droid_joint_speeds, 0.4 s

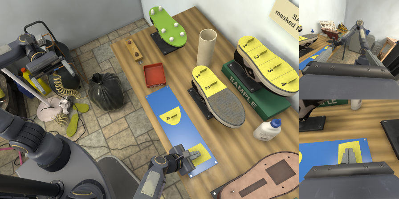R joints 51 29 40 121 42 -37 114, 526 -367 19, 74 -26 -62, -33 -94 0, 1. L joints -54 -9 -60 105 53 93 85, 319 137 347, -8 -99 -13, -99 7 11, 110. Torso joints 516. Camera 323 -452 941, 24 41 -88, 70 -70 -13

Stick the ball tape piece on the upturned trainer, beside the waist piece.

[-0.06, -0.03, -0.04, -0.10, 0.14, 0.08, -0.12, 1.00, 0.00, 0.01, -0.01, 0.00, 0.01, 0.01, -0.01, 0.00, 0.000]
